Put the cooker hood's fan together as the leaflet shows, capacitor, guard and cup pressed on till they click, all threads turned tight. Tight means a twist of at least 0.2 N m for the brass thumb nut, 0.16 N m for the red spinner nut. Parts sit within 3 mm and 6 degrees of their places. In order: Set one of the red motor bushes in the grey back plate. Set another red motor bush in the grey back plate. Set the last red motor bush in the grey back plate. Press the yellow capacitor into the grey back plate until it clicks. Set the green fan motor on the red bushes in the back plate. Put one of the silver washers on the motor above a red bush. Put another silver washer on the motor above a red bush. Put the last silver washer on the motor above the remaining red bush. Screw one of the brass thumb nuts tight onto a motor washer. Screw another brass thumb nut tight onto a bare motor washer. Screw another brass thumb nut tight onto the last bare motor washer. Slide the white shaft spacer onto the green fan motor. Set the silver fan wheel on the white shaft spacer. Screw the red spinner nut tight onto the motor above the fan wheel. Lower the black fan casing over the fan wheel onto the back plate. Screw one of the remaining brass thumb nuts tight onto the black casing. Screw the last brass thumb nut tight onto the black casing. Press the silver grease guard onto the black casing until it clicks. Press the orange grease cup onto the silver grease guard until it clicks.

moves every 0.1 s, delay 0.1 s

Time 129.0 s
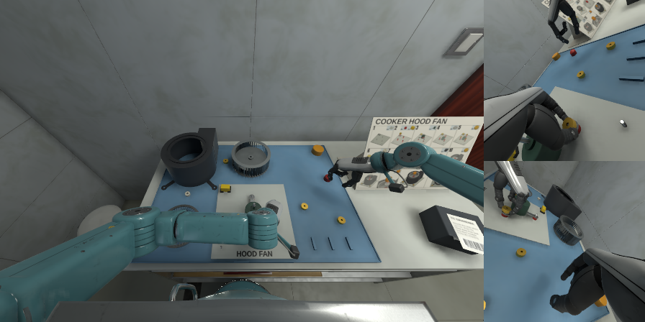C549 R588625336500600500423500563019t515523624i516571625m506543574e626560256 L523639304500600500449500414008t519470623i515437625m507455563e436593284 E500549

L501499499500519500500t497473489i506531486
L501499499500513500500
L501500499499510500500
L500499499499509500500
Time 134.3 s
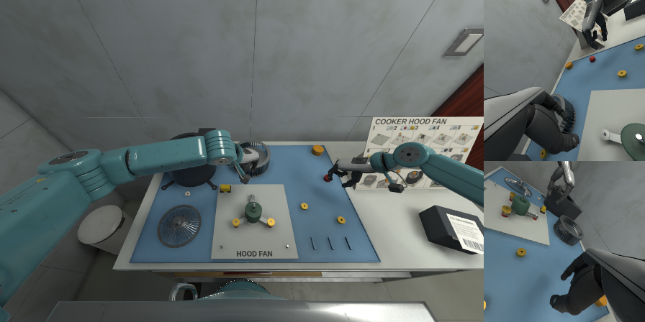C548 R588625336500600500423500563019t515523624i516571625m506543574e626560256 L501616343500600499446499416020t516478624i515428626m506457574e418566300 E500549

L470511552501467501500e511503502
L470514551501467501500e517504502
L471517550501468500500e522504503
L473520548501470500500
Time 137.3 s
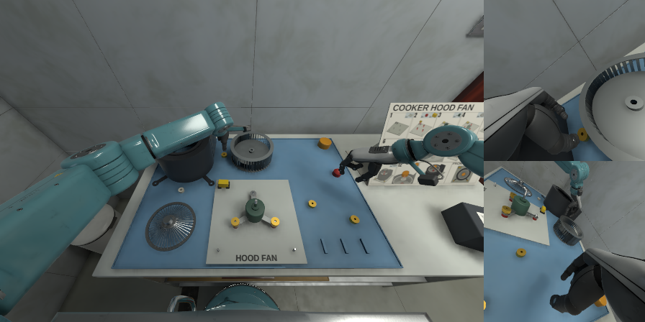C548 R588607330500600500423500563019t515523624i516571625m506543574e630552249 L479613374500600500524500403020t516478624i515428626m506457574e429563302 E500549

L499505498
L499504499
hold
hold
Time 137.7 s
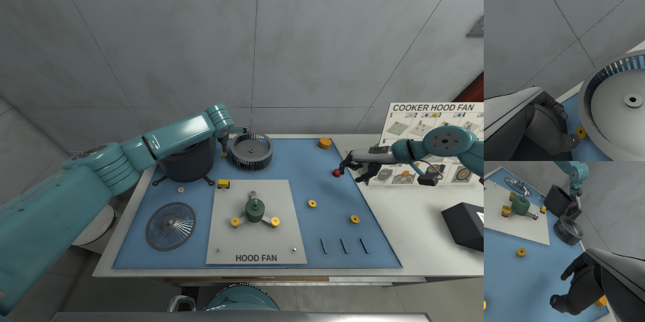C549 R588607330500600500423500563019t515523624i516571625m506543574e630552249 L479615374500600500525500403020t516478624i515428626m506457574e429564302 E500549

hold
L500511500500498500500
L500522500500497500500
L500523500
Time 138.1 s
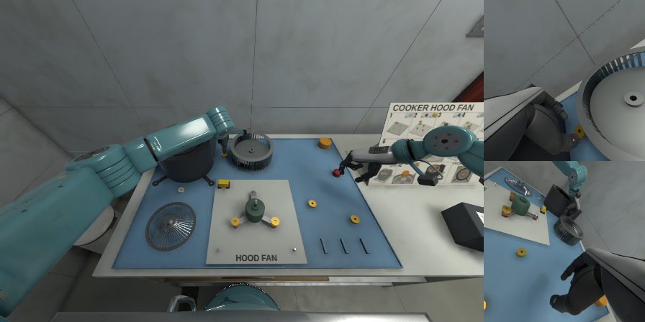C549 R588607330500600500423500563019t515523624i516571625m506543574e630552249 L479619374500600499528499404020t516478624i515428626m506457574e431566301 E500549

L500518500501499500500
L500513500
L500511500t499498501i500503500
L500508500t499496501i500506500
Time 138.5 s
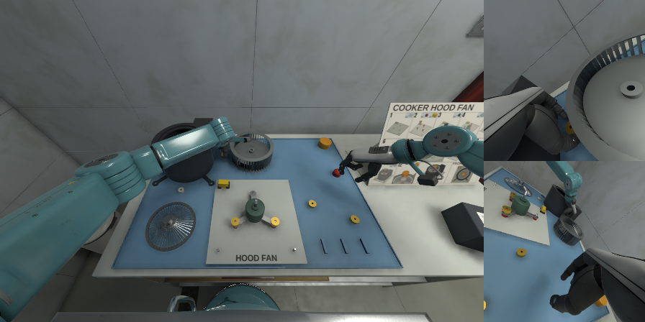C549 R588607330500600500423500563019t515523624i516571625m506543574e630552249 L479625374500600500528500404020t516478624i515428626m506457574e432568300 E500549

L500505500t500496500
L500503500t500494500i500506500
Lt500494500i500506500
Lt500500499i500504500
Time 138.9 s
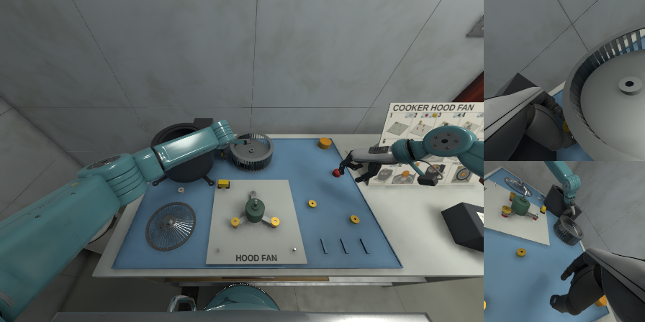C548 R588607330500600500423500563019t515523624i516571625m506543574e630552249 L479627374500600500528500404012t515473625i515435626m506457574e433569300 E500549

Lt501496498i501505498
Lt501491497i501509497m500500497
Lt501487497i501511496
L500499500m500500497
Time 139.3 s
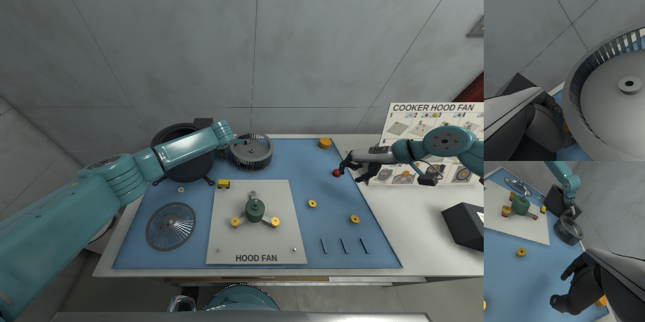C549 R588607330500600500423500563019t515523624i516571625m506543574e630552249 L479627374500600500528500404011t515473624i515437625m506456573e433570300 E500549

L500493500i502510497m500500497
L500484500m500500497
L500468500m500500497e493485507
L503456496500503500500e488480508
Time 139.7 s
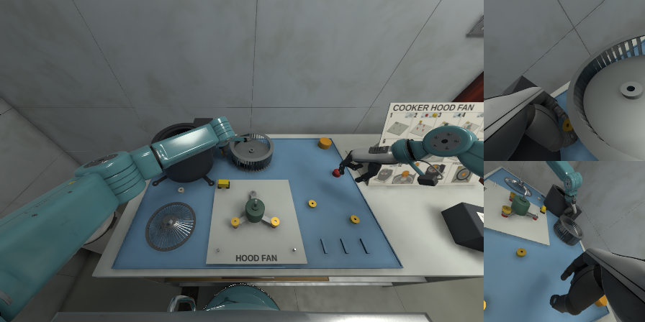C549 R588607330500600500423500563019t515523624i516571625m506543574e630552249 L479622374500600500528500404011t515472624i516437625m506456569e432568300 E500549

L512459480499516500500m500500497e478485503
L522469463499529500500e472492498
L527482454500537500500t502488497m500500497e472498494
L530493451500540500500e477501494
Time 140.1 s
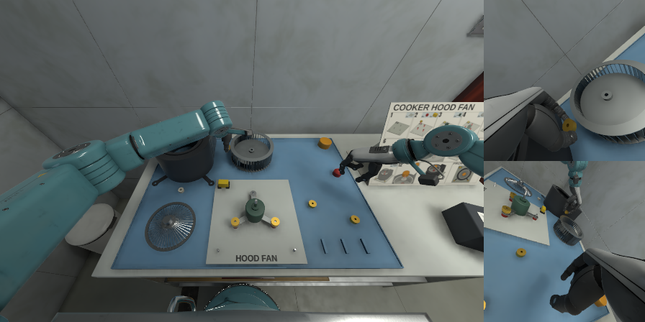C548 R588607330500600500423500563019t515523624i516571625m506543574e630552249 L487606361500600501492501400011t515472624i516437625m506456565e420562301 E500549

L531500449499541500500m500499498e482502494
L531504449499541500500e488503495
L531508449499541500500e493504496
L529513451499540500500e498505498
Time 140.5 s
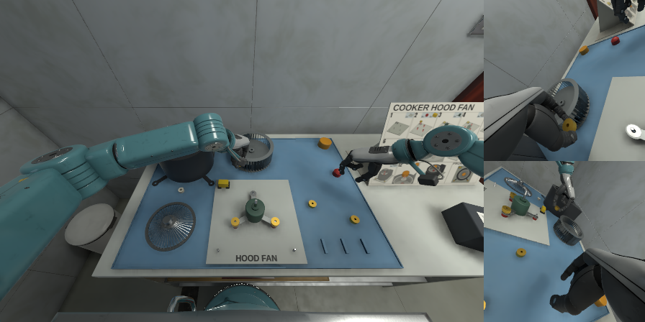C548 R588607330500600500423500563019t515523624i516571625m506543574e630552249 L498606342499600501443500418011t515472624i516437625m506455564e415563299 E500549

L526517458499534500500
L521519466499527499500
L513517479499517499500
L505514491499507500500
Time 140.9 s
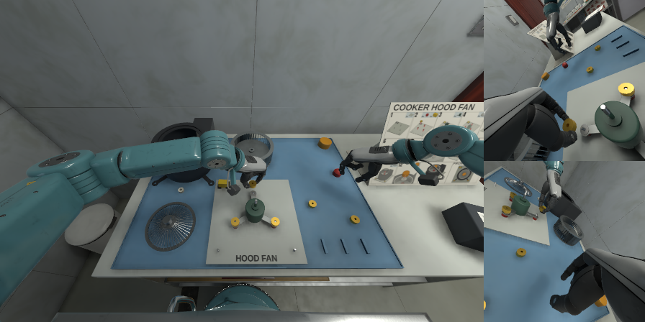C548 R588607330500600500423500563019t515523624i516571625m506543574e630552249 L508614324500600500412500453011t515472624i516437625m506455563e416566298 E500549

L501509498
Lt503489497i501510497m500500499
hold
hold
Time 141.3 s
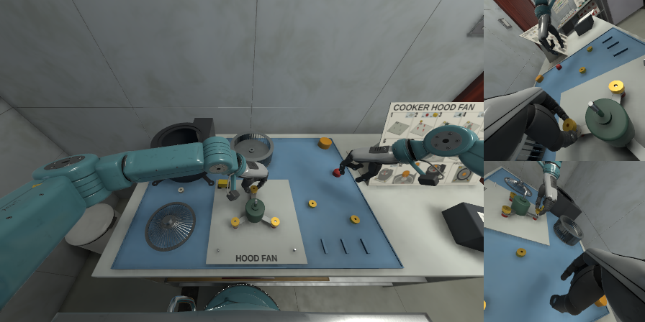C549 R588607330500600500423500563019t515523624i516571625m506543574e630552249 L508616324499600500411499454011t516472624i516437625m506455563e416567298 E500549

hold
L500502501
L500504501
L500505500
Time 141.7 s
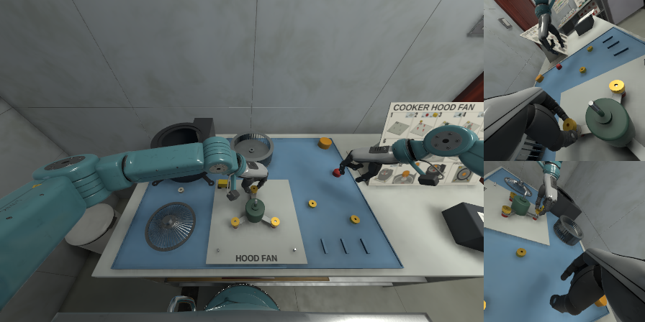C549 R588607330500600500423500563019t515523624i516571625m506543574e630552249 L508617324499600500411499454011t516472624i515437625m506455563e416567298 E500549

L500506500
L500506500
L500506500
hold
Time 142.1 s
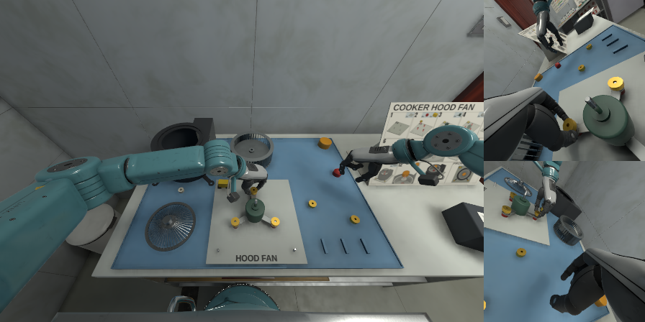C549 R588607329500600500423500563019t515523624i516571625m506543574e630552249 L508620324499600500411499454011t516472624i515437625m506455563e416569297 E500549

L500501499
L500501499500501500500
hold
L500501500500500500500
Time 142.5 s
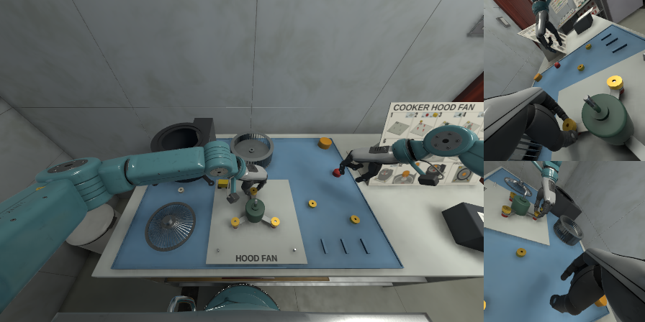C548 R588607330500600500423500563019t515523624i516571625m506543574e630552249 L508620324500600500411500455011t516472624i515437625m506455563e416569297 E500549

hold
Lt501490498i501509498
Lt500495499i500504499
Lt500501500i500499500
hold
Lt500502500i500499500
Lt500502500i500498500
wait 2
Li500498500m500501505
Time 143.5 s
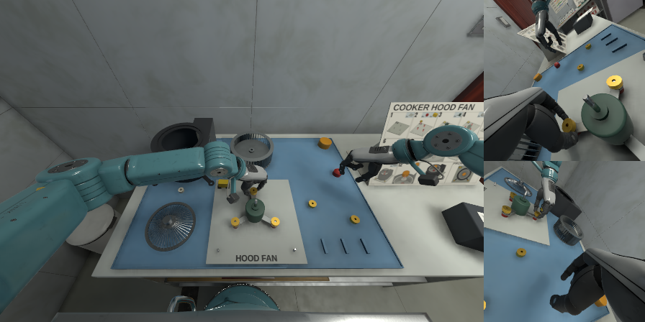C549 R588607329500600500423500563019t515523624i516571625m506543574e630552249 L508620324499600500411499455016t515475624i515433625m506455563e416569297 E500549

L503499507i500498500m500502507
L507499515i500498500m500501508
L513499517m500502504
L517499513t500497500m500500502
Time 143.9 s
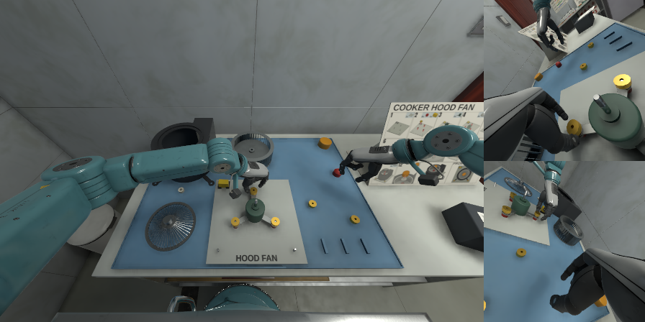C548 R588607330500600500423500563019t515523624i516571625m506543574e630552249 L510620328499600500411499455021t515480625i515431625m506457570e418569298 E500549

L520499503t501493499m500499502
L519499493t503492499m500499501
L513500484500500499500t506492500m500499501
L503501478t508496500e497502498
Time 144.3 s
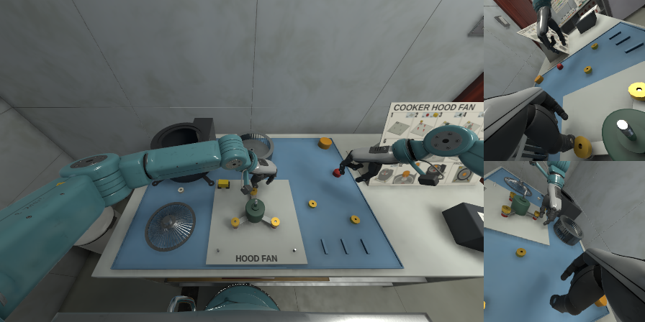C549 R588607329500600500423500563019t515523624i516571625m506543574e630552249 L517619329500600500411500455015t510474623i515430625m507457572e425568299 E500549

L492502481t507501501
L483501489t505504501
L482501500t500505501m500500501
L484500510t497505501
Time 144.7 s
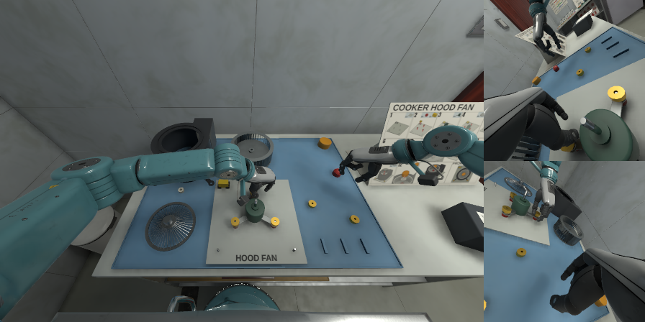C548 R588607330500600500423500563019t515523624i516571625m506543574e630552249 L513620323500600500411500455014t521472624i515430625m507457572e420569298 E500549

L491500516t495505500
L499500521t492503500
L510500518t491498499
L518499511t492493499
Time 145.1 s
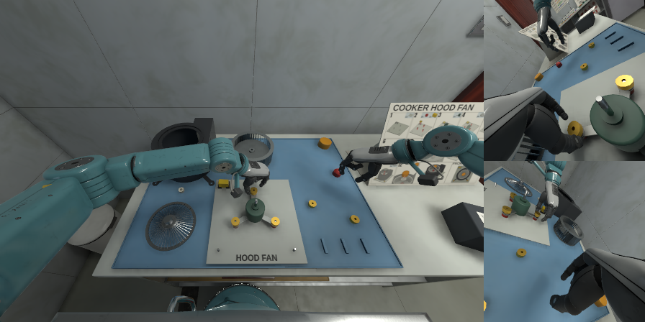C548 R588607330500600500423500563019t515523624i516571625m506543574e630552249 L511620329500600500411499454025t517484625i515430625m507457573e419568298 E500549

L520499499t497490499
L517499489t502490499
L509500482t506492499
L499501478t508497500
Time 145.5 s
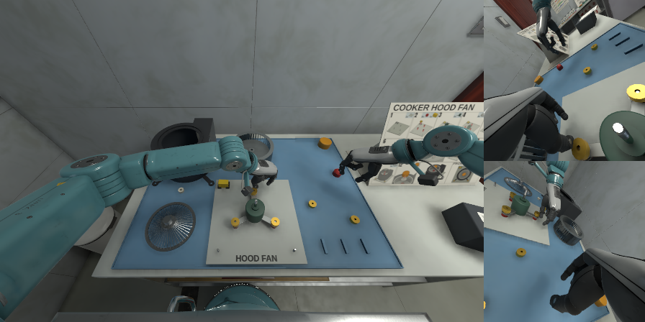C549 R588607330500600500423500563019t515523624i516571625m506543574e630552249 L518620327500600500411500455012t508470623i515430625m507457573e425569299 E500549

L488502484t508502501
L481502493t506506502
L481502504t503509502
L485502514t499510502e490493501
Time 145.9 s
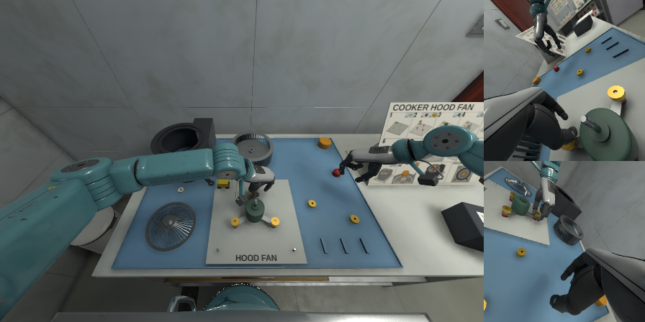C548 R588607330500600500423500563019t515523624i516571625m506543574e630552249 L512620323500600500411500455011t522469623i515430625m507457573e419570298 E500549

L494501519t495509502
L503501521t491506501
L513500516t490498500
L520500506t491491499
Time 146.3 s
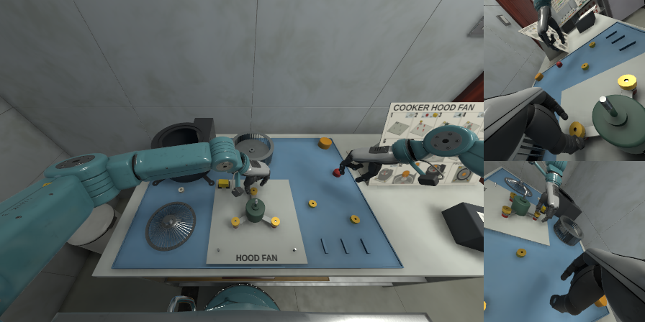C548 R588607330500600500423500563019t515523624i516571625m506543574e630552249 L512620329500600499411499454029t518487625i515430625m507457573e420568299 E500549

L520499494t496488499
L515499484t502487499
L505500479t508489499
L495501479t512496500
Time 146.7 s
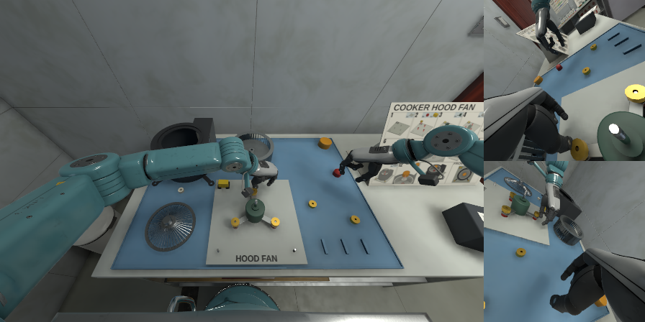C549 R588607329500600500423500563019t515523624i516571625m506543574e630552249 L517620326500600500411500455010t507469622i515430625m507457573e425569299 E500549

L485502488t511503501
L480502498t507507502
L482502509t502509503
L489501517t498511503
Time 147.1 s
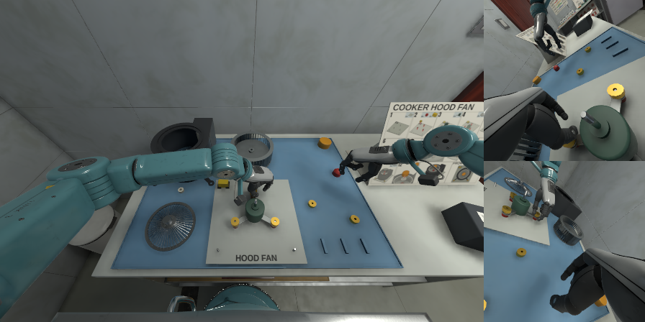C548 R588607330500600500423500563019t515523624i516571625m506543574e630552249 L512620324500600500411500455011t524469623i515430625m507457573e419569298 E500549

L499501521t493510502
L508502520t491506501
L516501513t490496499
L520500503t489486499
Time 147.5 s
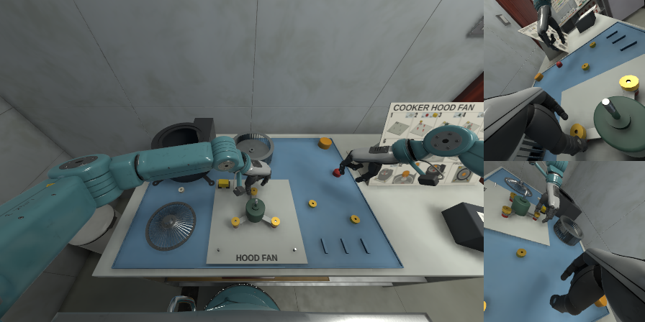C548 R588607330500600500423500563019t515523624i516571625m506543574e630552249 L513621330499600499411499454035t517494625i515430625m507457573e423568299 E500549

L518499491t494480498
L513499481t502478498e504501500
L502500478t509483499
L491500480t513492500
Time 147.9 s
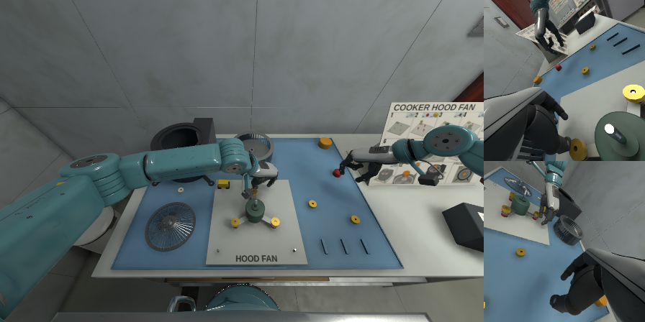C549 R588607329500600500423500563019t515523624i516571625m506543574e629552249 L517620325500600500411500455009t507467622i515430625m507457573e424568299 E500549

L482501492t511501501
L480502504t507507502
L485502513t502513503
L491502519t496516504
